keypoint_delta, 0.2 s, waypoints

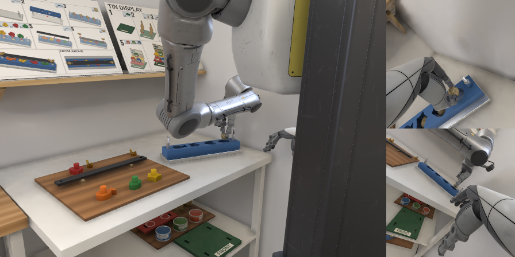R 304 354 966, -20 94 27, -56 -34 76, 104, tips 9 -10 133, 25 112 135, 7 113 135, -11 113 131. L 139 336 1207, -1 100 2, 36 2 -93, 11, tips 15 -31 134, 16 -68 135, 7 -48 68, -11 -46 60. Base. Camera 415, 0 25 97, 100 -2 0

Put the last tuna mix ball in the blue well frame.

R499500500i500500500m500500500r500500500 L498501499497501510505501490t501486496i502513496m500500500r500500500 B500500500
